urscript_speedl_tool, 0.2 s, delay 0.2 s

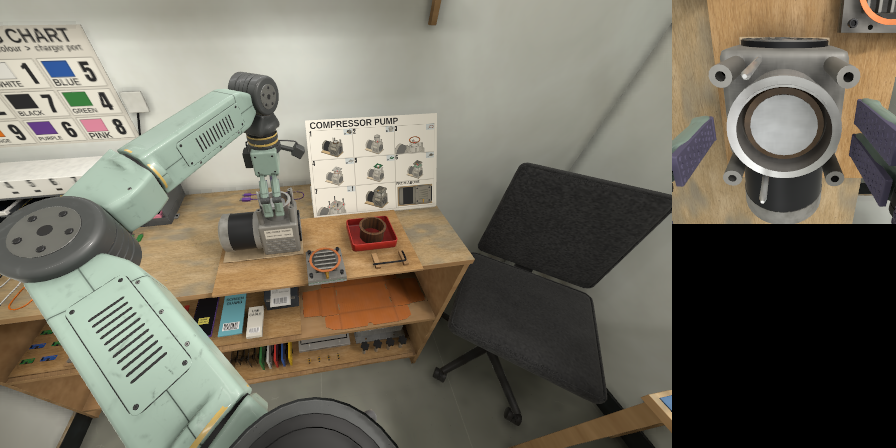R -154 389 520, 0 100 0, 16 0 -99, 96. Base. Head -11 42. Camera 554, 0 67 74, 100 0 0

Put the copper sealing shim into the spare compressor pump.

speedl(in_tool([0.013, 0.016, -0.163, 0.00, 0.00, -0.18]), a=5)
rq_move(50)
set_base([0.000, 0.000, 0.00])
set_head([0.00, 0.00])
